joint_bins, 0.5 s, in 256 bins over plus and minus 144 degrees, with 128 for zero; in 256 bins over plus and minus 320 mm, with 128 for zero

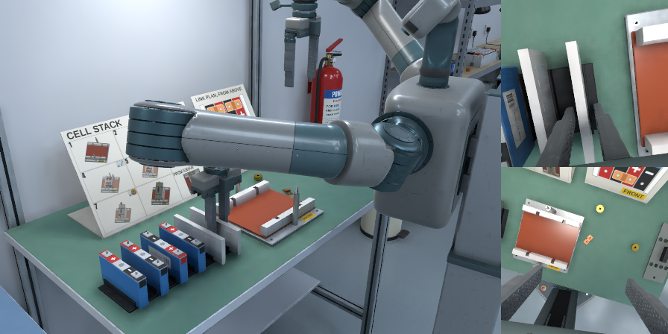R joints 129 31 -88 112 -50 97 -96, 430 -100 1228, 0 0 -100, 0 -100 0, 128. L joints 111 51 -121 130 -89 71 -114, 467 258 899, 0 0 -100, -16 -99 0, 30. Torso joints 667. Base. Camera -142 1063 1510, 49 -77 -40, -84 -54 1

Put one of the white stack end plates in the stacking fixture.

128 128 128 128 128 128 128 255 129 128 129 128 130 129 128 0 128 128 128 128
